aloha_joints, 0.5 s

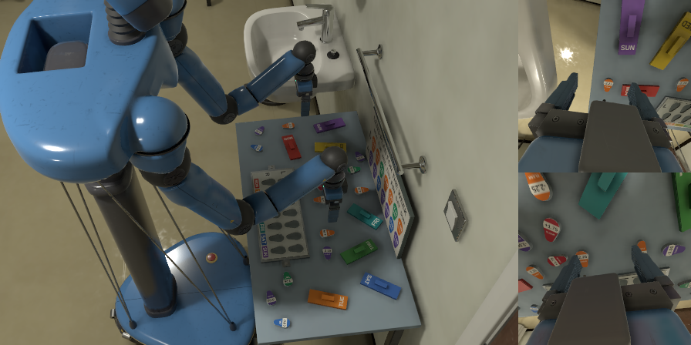R joints -24 18 86 0 -104 24, 504 -24 49, 0 0 -100, 0 -100 0, 94. L joints 24 16 99 0 -115 -24, 482 390 99, 0 0 -100, 0 -100 0, 94. Torso joints 659. Base. Camera 243 -975 1440, 3 62 -78, 99 -10 -4
[0.410, 0.274, 1.725, 0.000, -1.999, -0.411, 1.00, -0.424, 0.319, 1.502, 0.000, -1.820, 0.424, 1.00, 0.659, 0.000, 0.000, 0.000]

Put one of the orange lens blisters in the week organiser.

[0.409, 0.121, 1.749, -0.001, -1.873, -0.395, 0.53, -0.519, 0.355, 1.409, 0.000, -1.767, 0.582, 0.57, 0.659, 0.000, 0.000, 0.000]
